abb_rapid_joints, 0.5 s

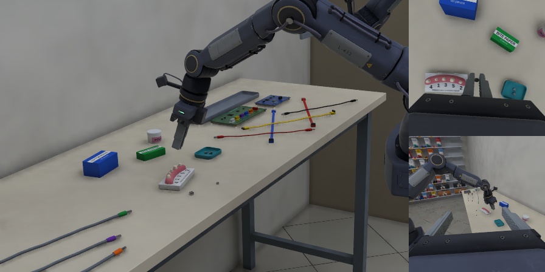R joints 30 11 7 125 73 73 38, 401 -138 295, 37 93 -7, 93 -37 0, 110. L joints 3 54 6 68 141 -43 28, 674 215 72, 34 3 -94, 10 -99 0, 10. Torso joints 521. Camera -107 1685 620, 41 -86 -30, -91 -42 -4
T_ROB_R: MoveAbsJ [29.9,11.4,6.5,125.1,73.1,73.0,38.3], vmax, fine, tool0;
T_ROB_R: g_MoveTo 110.0;
T_ROB_L: MoveAbsJ [2.6,54.2,5.5,68.4,141.4,-42.9,27.7], vmax, fine, tool0;
T_ROB_L: g_MoveTo 9.9;
Set_torso [521.2];

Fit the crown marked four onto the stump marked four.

T_ROB_R: MoveAbsJ [29.9,11.3,6.5,125.1,73.1,73.0,38.4], vmax, fine, tool0;
T_ROB_L: MoveAbsJ [9.0,49.2,0.7,72.5,141.5,-40.8,37.6], vmax, fine, tool0;
T_ROB_L: g_MoveTo 0.0;
